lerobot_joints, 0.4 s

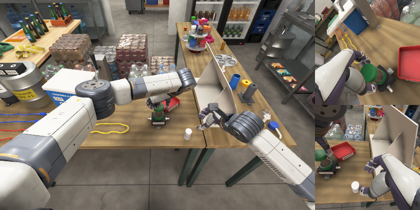R joints 28 40 -42 119 28 -68 75, 530 -108 143, 9 49 -87, 98 -19 0, 46, tips 15 16 124, 24 77 125, 6 77 125, -10 40 66, -21 39 60. L joints 74 6 -88 62 52 -112 140, 609 87 116, 0 0 -100, -7 -100 0, 59, tips 15 -9 124, 24 -83 125, 5 -82 126, -10 -42 57, -22 -42 52. Torso joints 771. Base. Head 10 48. Camera 129 13 661, 67 11 -74, 17 -99 0
{"right_j1.pos": 28.0, "right_j2.pos": 40.0, "right_j3.pos": -41.9, "right_j4.pos": 119.3, "right_j5.pos": 27.6, "right_j6.pos": -67.8, "right_j7.pos": 74.9, "right_grip.pos": 48, "right_thumb_x.pos": 15.0, "right_thumb_y.pos": 16.3, "right_thumb_z.pos": 124.4, "right_index_x.pos": 23.9, "right_index_y.pos": 77.0, "right_index_z.pos": 125.5, "right_middle_x.pos": 5.9, "right_middle_y.pos": 77.1, "right_middle_z.pos": 125.4, "right_ring_x.pos": -10.3, "right_ring_y.pos": 40.5, "right_ring_z.pos": 65.9, "right_little_x.pos": -21.3, "right_little_y.pos": 39.1, "right_little_z.pos": 59.5, "left_j1.pos": 73.8, "left_j2.pos": 5.7, "left_j3.pos": -87.9, "left_j4.pos": 61.9, "left_j5.pos": 52.3, "left_j6.pos": -112.0, "left_j7.pos": 139.6, "left_grip.pos": 61, "left_thumb_x.pos": 15.0, "left_thumb_y.pos": -9.0, "left_thumb_z.pos": 124.3, "left_index_x.pos": 24.2, "left_index_y.pos": -82.7, "left_index_z.pos": 125.4, "left_middle_x.pos": 5.3, "left_middle_y.pos": -82.5, "left_middle_z.pos": 125.8, "left_ring_x.pos": -10.0, "left_ring_y.pos": -42.4, "left_ring_z.pos": 56.9, "left_little_x.pos": -22.2, "left_little_y.pos": -41.5, "left_little_z.pos": 51.8, "t1.pos": 770.5, "forward.pos": 0.0, "left.pos": 0.0, "turn_left.pos": 0.0, "pan.pos": 9.6, "tilt.pos": 47.5}

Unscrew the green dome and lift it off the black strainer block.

{"right_j1.pos": 28.0, "right_j2.pos": 40.0, "right_j3.pos": -41.9, "right_j4.pos": 119.3, "right_j5.pos": 27.6, "right_j6.pos": -67.7, "right_j7.pos": 74.9, "right_grip.pos": 47, "right_thumb_x.pos": 15.1, "right_thumb_y.pos": 16.3, "right_thumb_z.pos": 124.4, "right_index_x.pos": 23.8, "right_index_y.pos": 76.9, "right_index_z.pos": 125.5, "right_middle_x.pos": 6.0, "right_middle_y.pos": 76.9, "right_middle_z.pos": 124.9, "right_ring_x.pos": -10.3, "right_ring_y.pos": 40.7, "right_ring_z.pos": 65.8, "right_little_x.pos": -20.6, "right_little_y.pos": 39.3, "right_little_z.pos": 60.1, "left_j1.pos": 76.5, "left_j2.pos": 16.5, "left_j3.pos": -95.0, "left_j4.pos": 82.7, "left_j5.pos": 45.1, "left_j6.pos": -96.9, "left_j7.pos": 117.2, "left_grip.pos": 65, "left_thumb_x.pos": 14.9, "left_thumb_y.pos": -8.0, "left_thumb_z.pos": 124.3, "left_index_x.pos": 24.2, "left_index_y.pos": -84.7, "left_index_z.pos": 125.4, "left_middle_x.pos": 6.3, "left_middle_y.pos": -85.5, "left_middle_z.pos": 124.8, "left_ring_x.pos": -10.0, "left_ring_y.pos": -38.9, "left_ring_z.pos": 63.6, "left_little_x.pos": -21.3, "left_little_y.pos": -38.7, "left_little_z.pos": 58.2, "t1.pos": 770.7, "forward.pos": 0.0, "left.pos": -0.1, "turn_left.pos": 0.0, "pan.pos": 9.6, "tilt.pos": 47.5}
